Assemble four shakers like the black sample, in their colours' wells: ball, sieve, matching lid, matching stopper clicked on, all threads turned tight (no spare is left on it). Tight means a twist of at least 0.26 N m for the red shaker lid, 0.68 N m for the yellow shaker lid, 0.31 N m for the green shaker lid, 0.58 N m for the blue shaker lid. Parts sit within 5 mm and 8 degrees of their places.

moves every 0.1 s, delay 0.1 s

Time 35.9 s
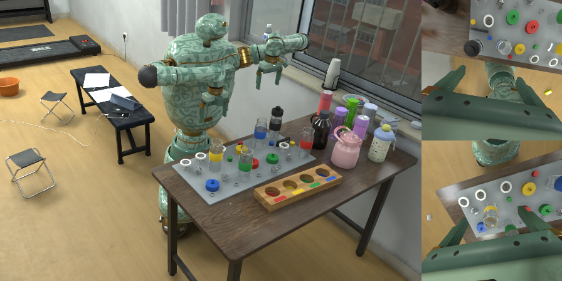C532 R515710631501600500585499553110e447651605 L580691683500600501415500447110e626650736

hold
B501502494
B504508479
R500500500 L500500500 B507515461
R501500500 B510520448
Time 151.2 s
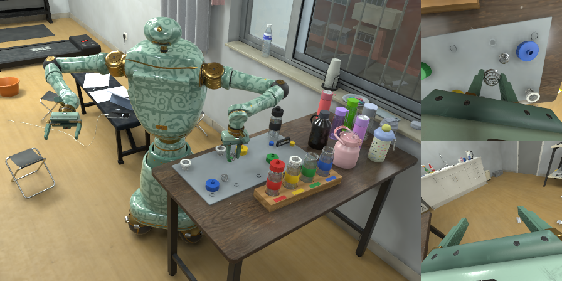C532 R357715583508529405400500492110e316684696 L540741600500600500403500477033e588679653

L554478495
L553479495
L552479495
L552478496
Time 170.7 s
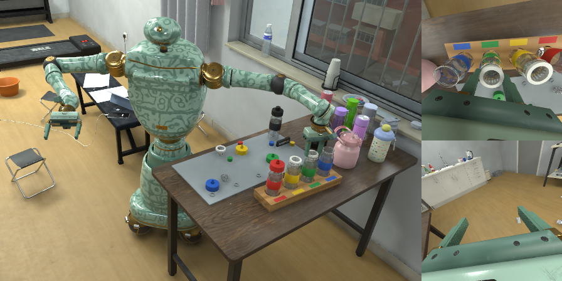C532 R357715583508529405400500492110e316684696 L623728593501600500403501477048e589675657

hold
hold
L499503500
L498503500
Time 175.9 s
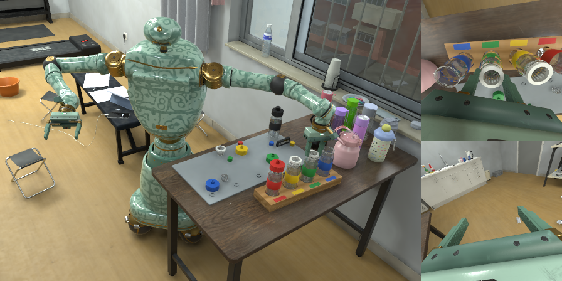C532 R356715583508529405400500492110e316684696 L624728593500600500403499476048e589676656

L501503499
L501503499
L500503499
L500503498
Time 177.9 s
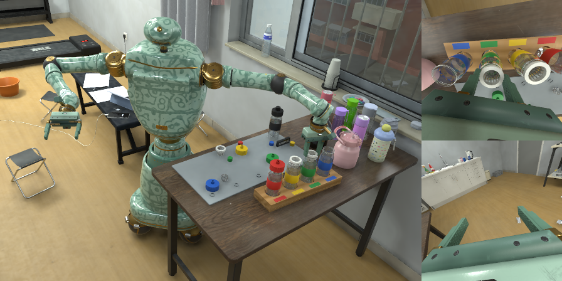C532 R357715583508529405400500492110e316684696 L622728593501600500403501476048e590675657

L499503501
L500503502
hold
hold
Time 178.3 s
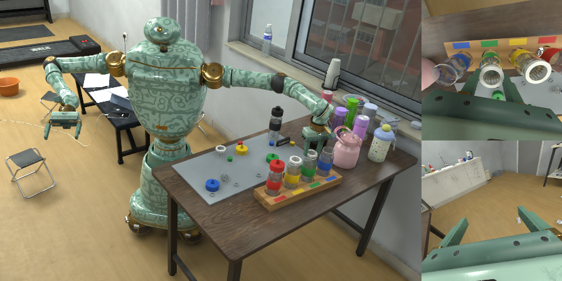C532 R357715583508529405400500492110e316684696 L622728594501600500403501476048e590674658

L500503501
L500503502
L501503502
L501503501
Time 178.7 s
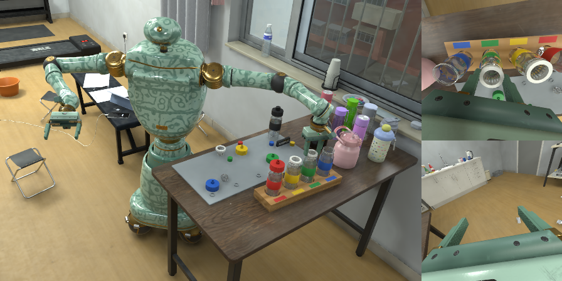C532 R357715583508529405400500492110e316684696 L622728594501600500403501476048e590674659

L501503500
hold
L501503500
L502503500
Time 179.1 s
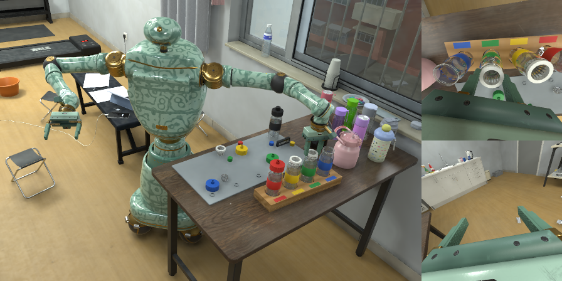C532 R357715583508529405400500492110e316684696 L623728594500600500403500476048e590674658

hold
L502503501
L503503501
L503503500
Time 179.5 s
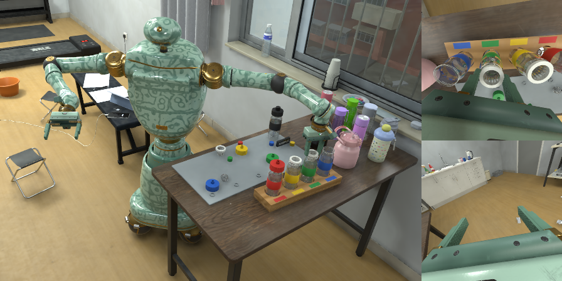C532 R356715583508529405400500492110e316684696 L623728594500600499403499476048e590675658

hold
L503503500
L503503500
L503503499
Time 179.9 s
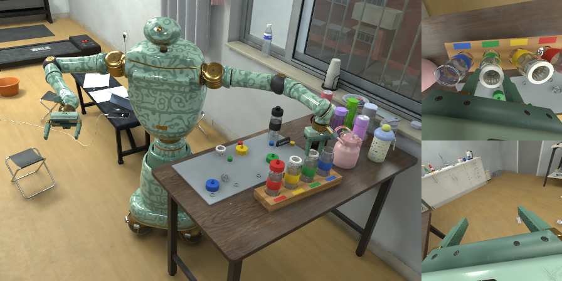C532 R356715583508529405400500492110e316684696 L624728594499600499403499476048e590675657

L502503498
hold
L501503499
L502503500
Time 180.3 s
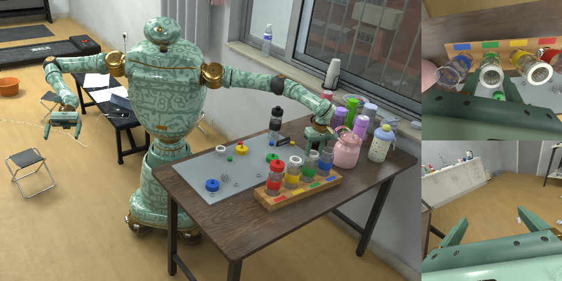C532 R356715583508529405400500492110e316684696 L624728593499600499403499476048e589676656

L502503500
L502503499
L501503499
L500503499
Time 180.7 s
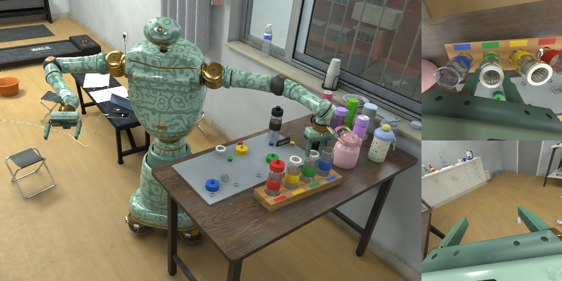C532 R357715583508529405400500492110e316684696 L624728593500600500403499476048e589676656

L500503499
L500503499
L499503498
hold
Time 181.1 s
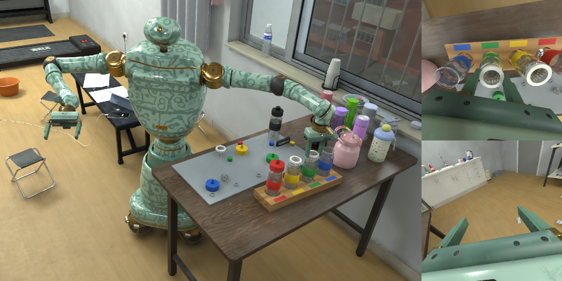C532 R357715583508529405400500492110e316684696 L623728592500600500403500476048e589676656

L499503499
L498503499
L497503499
hold
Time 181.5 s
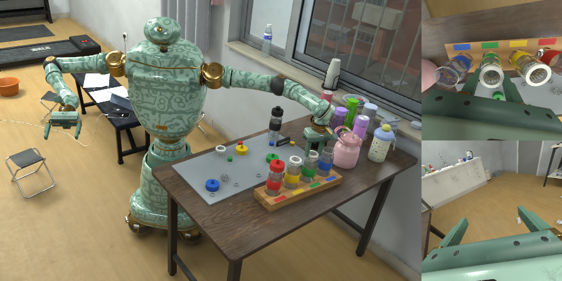C532 R357715583508529405400500492110e316684696 L623728592501600500403501476048e589676656

L498503499
hold
L498504500
L498503501
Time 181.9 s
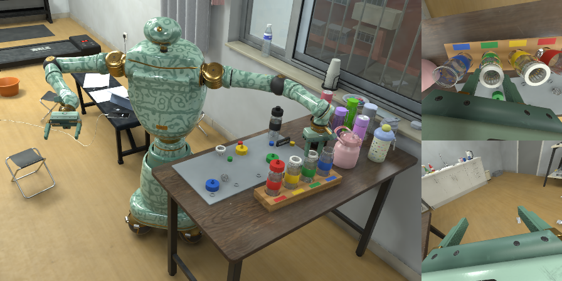C532 R357715583508529405400500492110e316684696 L622728592501600500403501476048e589676656

hold
L498503500
hold
L498503500
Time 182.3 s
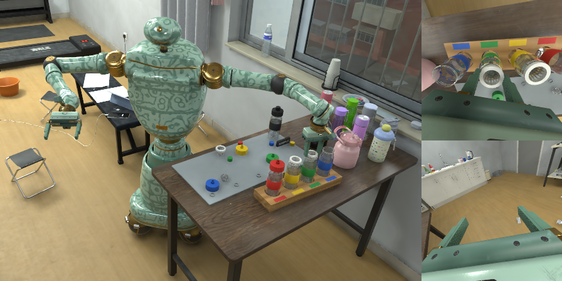C532 R357715583508529405400500492110e316684696 L622728593501600500403501476048e589675657

L498503500
L499503501
L500503501
L500503501
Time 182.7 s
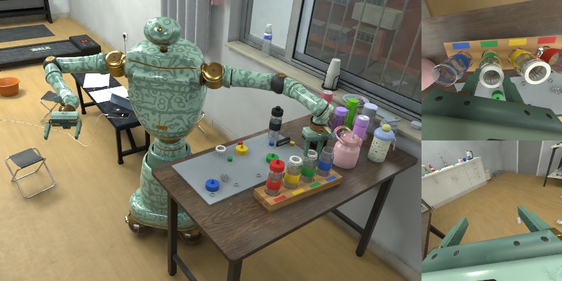C532 R357715583508529405400500492110e316684696 L622728593501600500403501476048e590675658

L500503501
L501503502
hold
L501503501
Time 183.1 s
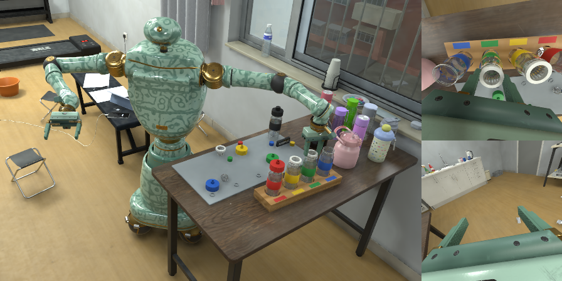C532 R357715583508529405400500492110e316684696 L622728594501600500403501476048e590674658

L502503500
hold
L499503500
hold
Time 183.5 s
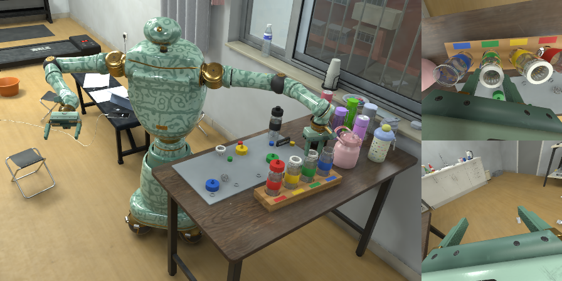C532 R357715583508529405400500492110e316684696 L623728593501600500403500476048e590675658

hold
L500503500500501501500
hold
L501503500
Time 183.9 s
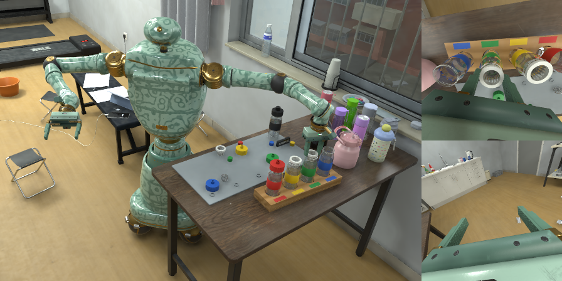C532 R357715583508529405400500492110e316684696 L622728593501600500403501477048e590675658

L502503499
L501503498
hold
L500502500500502500500
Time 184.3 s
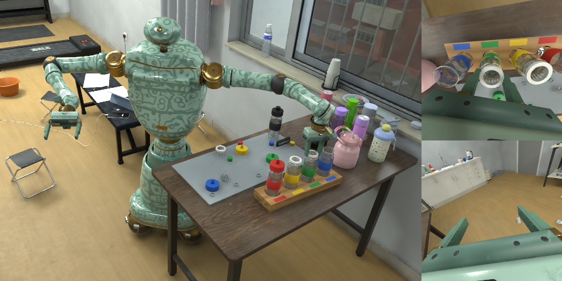C532 R357715583508529405400500492110e316684696 L623728593501600500403500477048e589675657

hold
L501503501
hold
L501504500
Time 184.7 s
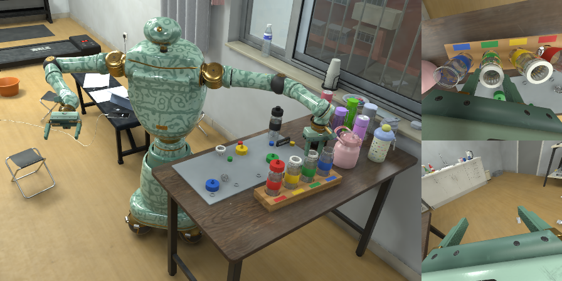C532 R357715583508529405400500492110e316684696 L623728593500600500402500478048e590675657

hold
L500503500500499501500
L501503500500497501500
L501503499500496500500
L500503499
L499503499501501500500
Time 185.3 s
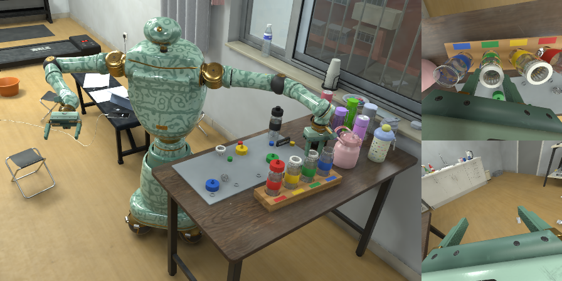C532 R357715583508529405400500492110e316684696 L623728593500600499403500475048e589675657

L500503500500503501500
L500503501500503501500
L500503501500500501500
L499503500500497501500
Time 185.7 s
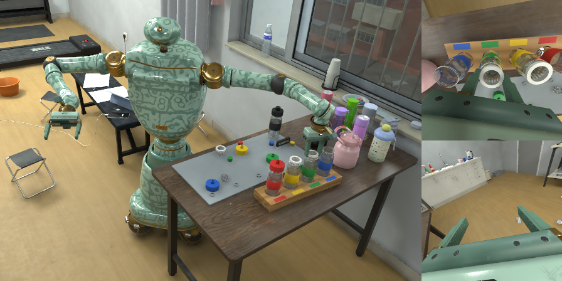C532 R357715583508529405400500492110e316684696 L623728593500600500403500477048e590675657

hold
L500503500
L500503500500501501500
hold
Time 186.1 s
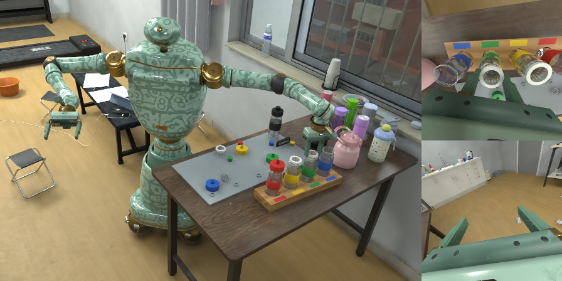C532 R357715583508529405400500492110e316684696 L623728593500600500403500475048e590675657

hold
L500502500500500500524
hold
L500501500
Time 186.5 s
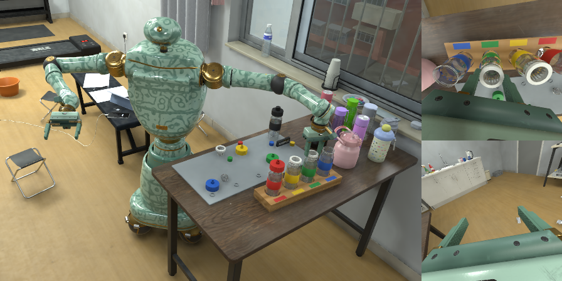C532 R357715583508529405400500492110e316684696 L623728593501600500403501475054e590675657

hold
hold
L500501500
hold
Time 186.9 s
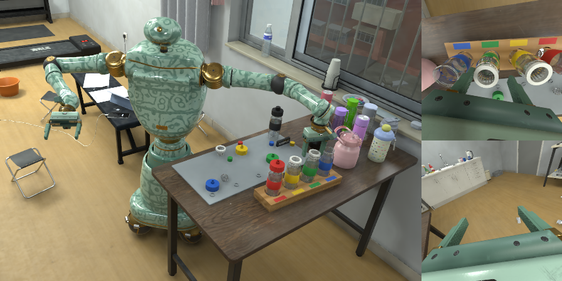C532 R357715583508529405400500492110e316684696 L623728593501600500403501475072e590675657

hold
L498501499
L496500499500500500500
L495499498
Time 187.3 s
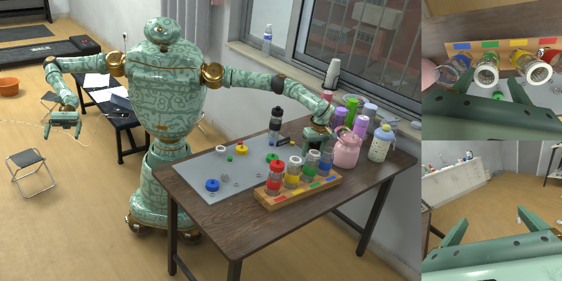C532 R357715583508529405400500492110e316684696 L623728593501600500403501475072e590675657

L495498498
L497495499
L499493500
L500490501
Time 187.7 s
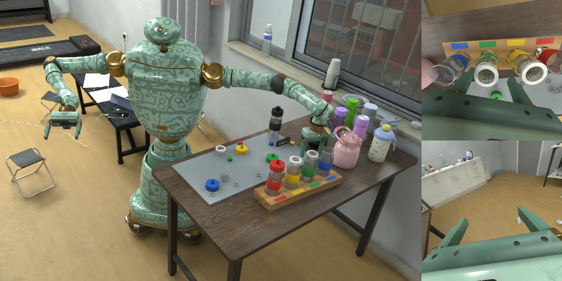C532 R357715583508529405400500492110e316684696 L621727592501600500403501475072e590675657

L500489501
L500492500
L500497500
hold
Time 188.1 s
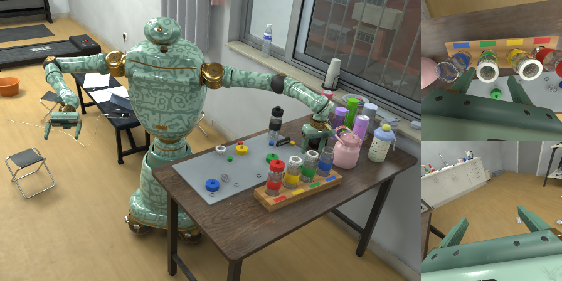C532 R357715583508529405400500492110e316684696 L621724592501600500403501475072e589675657

hold
L499488502500500500513
L497478505
L490482515
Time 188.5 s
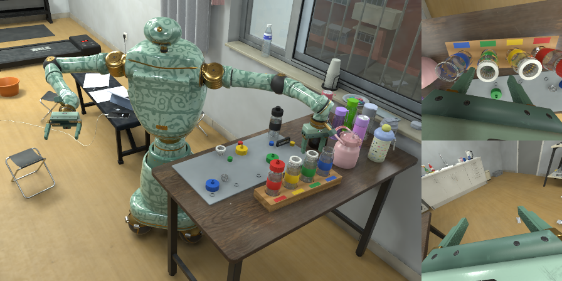C532 R357715582508529405400500492110e316684696 L621722592501600500403501475084e589675657

L482495527
R500499501 L478511535500500500500
L476523537
L475530537e498483540
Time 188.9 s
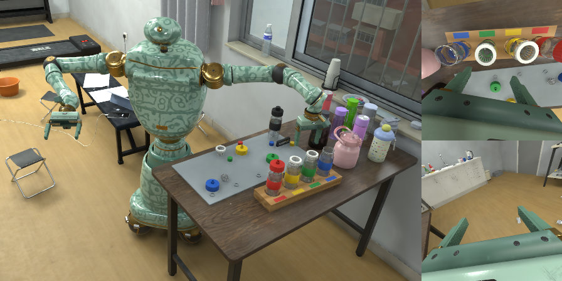C532 R357715583508529405400500492110e316684696 L614719601502600500403502475085e591665670

L475530538e497489536
L475530538
L476530537
L476530537
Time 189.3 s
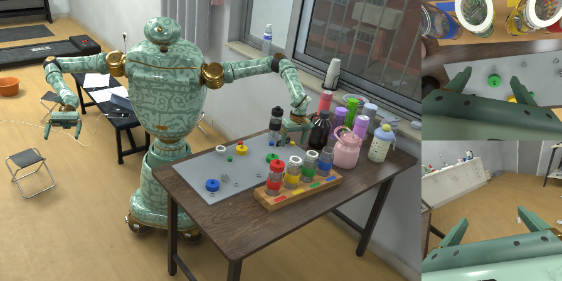C532 R357715583508529405400500492110e316684696 L604732617501600500403501475085e589659685

L476529536500500500500
L477528534e495498521
L480527530e496501517
L487525519e499504507
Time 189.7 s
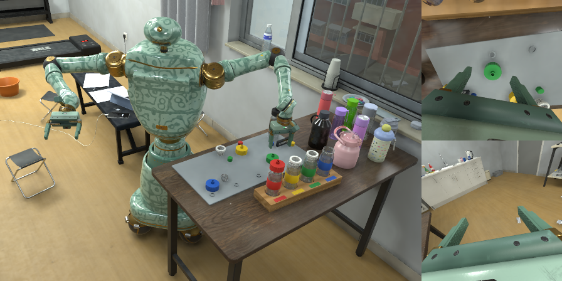C532 R357714583508529405400500492110e316684696 L593744631501600499403501475085e587657695

L495522509501500501500e502506498
L498513502
L500504500
L500500500
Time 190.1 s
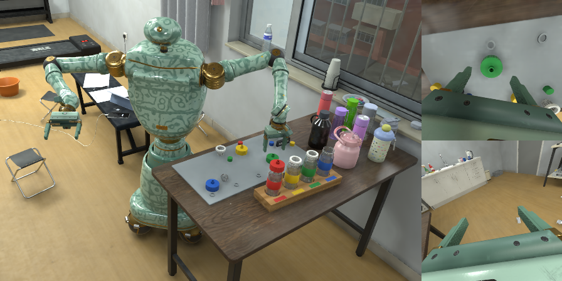C532 R357715582508529405400500492110e316684696 L590753636500600500403500475085e587658696

hold
L500501500
L501509501
L501517501
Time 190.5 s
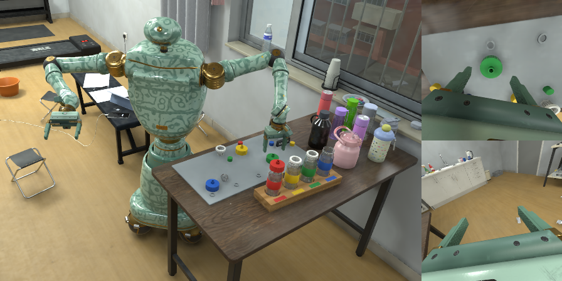C532 R357715583508529405400500492110e316684696 L590753636500600500403500475085e587659696

L501524500
L500526500
L500522500
L500516500e503509495
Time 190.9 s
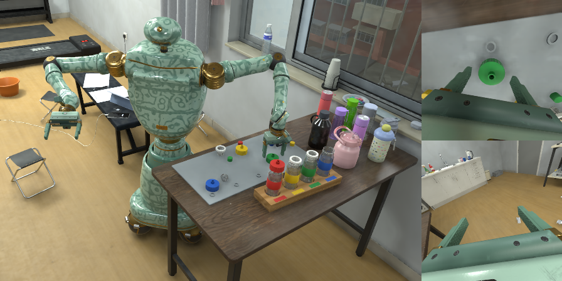C532 R357715583508529405400500492110e316684696 L590762636500600500403500475085e589662692

L500508501
hold
hold
hold
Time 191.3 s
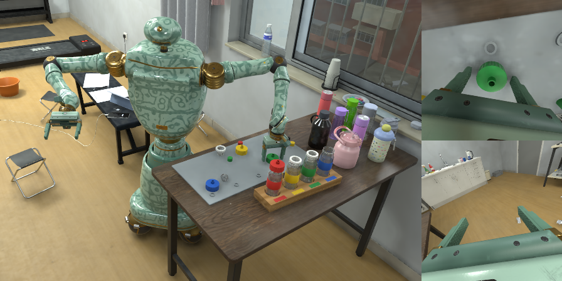C532 R357715583508529405400500492110e316684696 L590767636500600500403500475085e589664690

L500500500500500500460
L500500500500500500460
L500500500500500500460
L500499500500500500460
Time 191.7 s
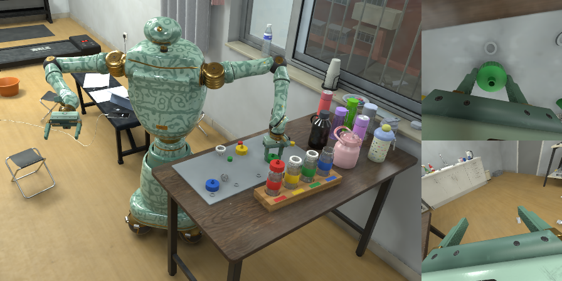C532 R357715583508529405400500492110e316684696 L590767636500600500403500475059e589664690

L500499500500500500490
L500500500500500500490
L500500500500500500490
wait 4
L500486501
L500472501
L500458501
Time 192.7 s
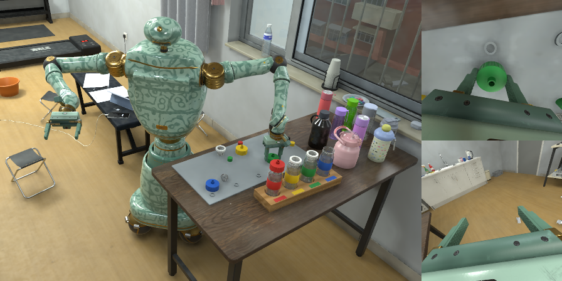C532 R357715582508529405400500492110e316684696 L590765636500600500403500475059e589663691

L501449499500499501500e490481520
L503444496500498501500e490482518
L506444492e492483510
L511447485500498500500e496485499
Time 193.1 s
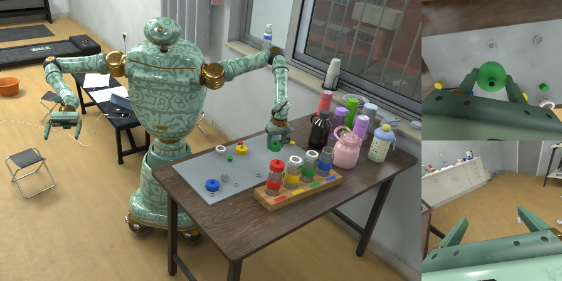C532 R357715583508529405400500492110e316684696 L591745635500600500404500474059e585656699

L517453477500498501500e500490488
L523460468500497501500e505496476
L527469462500497500500e508503467
L531478458
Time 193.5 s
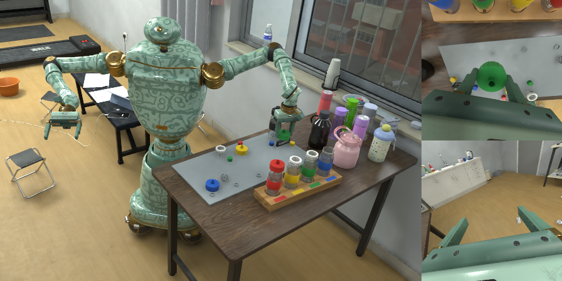C532 R357715583508529405400500492110e316684696 L599724625500600500405499470059e586652691

L533486455500498500500
L534490454500497500500
L534493454500497499500
L532495456
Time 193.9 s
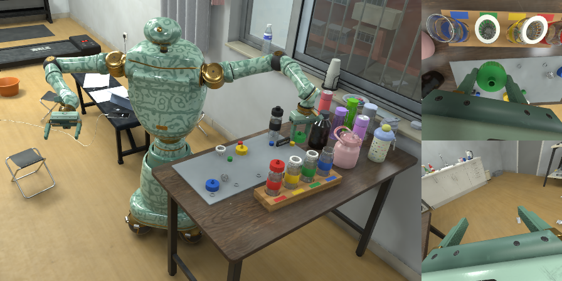C532 R357715583508529405400500492110e316684696 L611718609499600500405499468059e589657677

L528498461499498499500
L519510476500497499500
L509520489
L503516497
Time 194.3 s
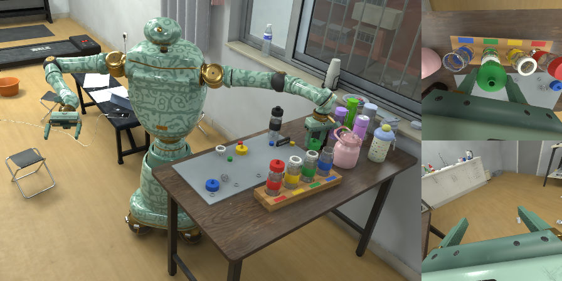C532 R357715582508529405400500492110e316684696 L622717593499600500406499465059e589674657

hold
hold
hold
hold
L500501501
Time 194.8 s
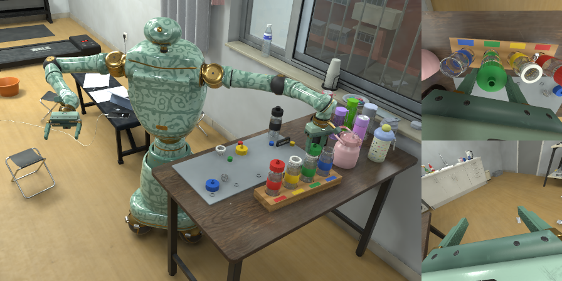C532 R357715583508529405400500492110e316684696 L623721593501600500407501464059e589675656

L500503501
L500505501
L500505500
L500505500
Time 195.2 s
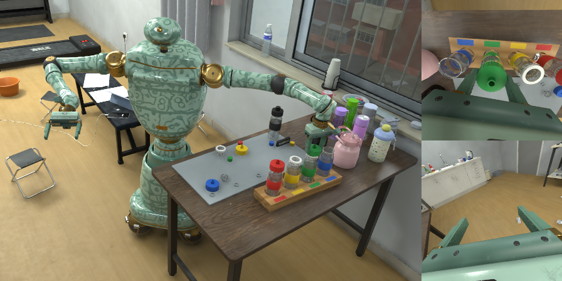C532 R357715583508529405400500492110e316684696 L623723593501600500407501464059e589675656

L500505500
L500505501
L500505501
L500505500
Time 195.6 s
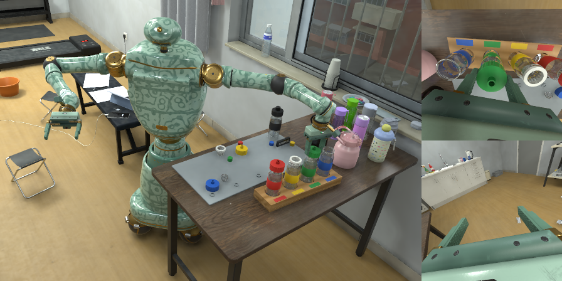C532 R357715583508529405400500492110e316684696 L623725593500600500407501464059e589675656

L500505500
L500507500
L501500500500500500500
hold
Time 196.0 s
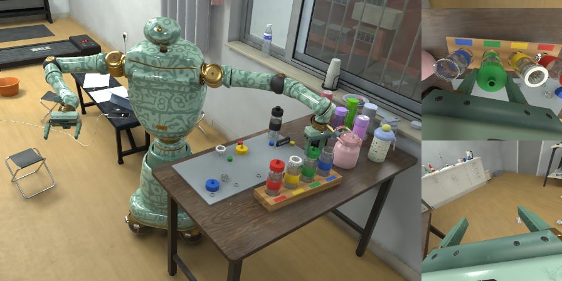C532 R357715583508529405400500492110e316684696 L623727593500600500407500464059e589675656

hold
hold
hold
hold
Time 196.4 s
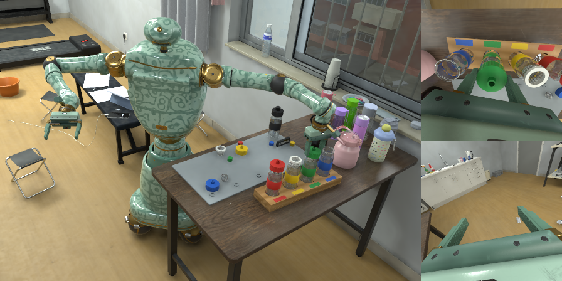C532 R357715583508529405400500492110e316684696 L623726593500600500407500464059e589675656

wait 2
L500501500
L500502500
L500502500
L500502501
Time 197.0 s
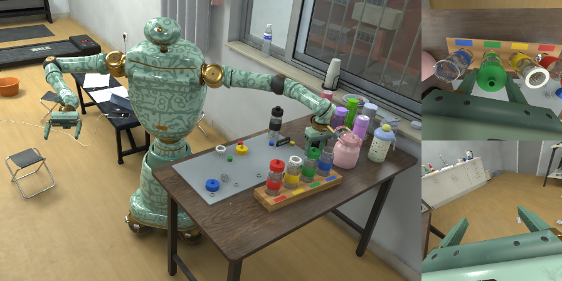C532 R357715583508529405400500492110e316684696 L623727593500600500407500464059e589675656

L500502501
L500502501
L500502500
hold
